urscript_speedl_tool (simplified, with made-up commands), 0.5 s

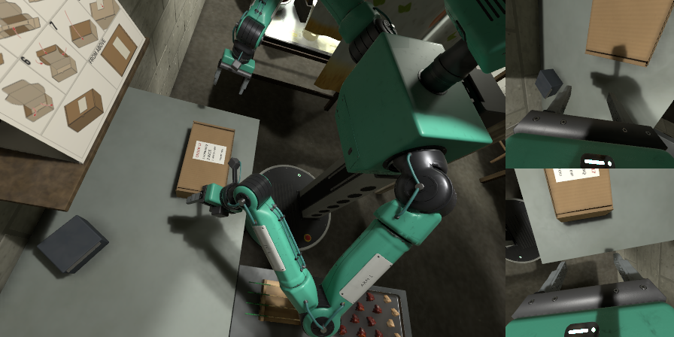R 66 684 656, -19 97 -15, -98 -17 10, 90. L 9 694 198, -54 84 6, 83 54 -9, 70. Base. Camera 876, 20 88 42, 97 -23 0

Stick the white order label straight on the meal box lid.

halt
